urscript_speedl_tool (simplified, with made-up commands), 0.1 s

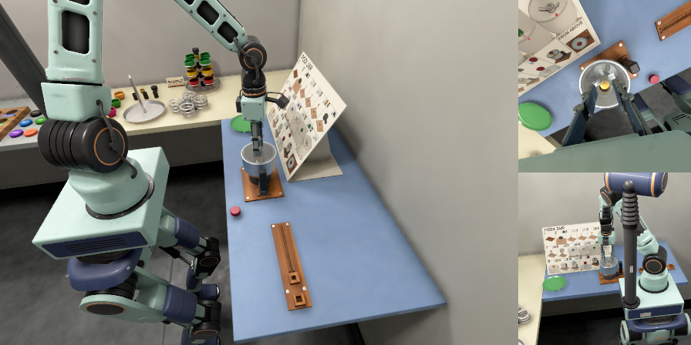R -28 486 612, 0 100 0, -12 0 -99, 37. Base. Camera 1435, -4 70 71, 100 5 0

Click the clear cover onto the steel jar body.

speedl(in_tool([0.000, 0.000, 0.000, 0.00, 0.00, 0.00]), a=5)
rq_move(168)
set_base([0.000, 0.000, 0.00])
